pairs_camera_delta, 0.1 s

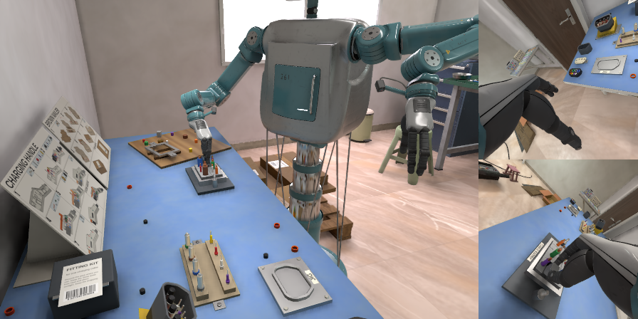R -124 -12 1258, 3 92 38, 34 35 -87, 5, tips 15 33 124, 15 62 125, 7 44 63. L 390 -3 767, 2 92 39, 24 -38 89, 96, tips 15 12 123, 21 -106 124, 4 -106 125. Base. Camera 554, -2 -92 -39

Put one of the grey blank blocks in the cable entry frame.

R: position x=+0 y=+2 z=+1 rotation rx=-0.1 ry=+0.1 rz=-0.2 grip=-5 thumb thumb_x=+0 thumb_y=+8 thumb_z=-3 index index_x=+1 index_y=-7 index_z=-2 middle middle_x=+0 middle_y=+0 middle_z=+0 | L: position x=+0 y=+0 z=+0
